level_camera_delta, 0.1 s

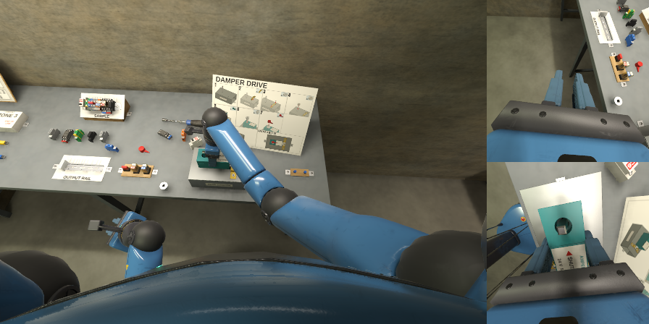R -115 744 437, -13 99 1, 6 0 100, 56. L -384 680 154, -72 64 24, 32 0 95, 22. Base. Camera 881, 0 87 49, 100 0 0

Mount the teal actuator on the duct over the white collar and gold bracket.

R501501500500500501515 L511519533499514500530 B500500500
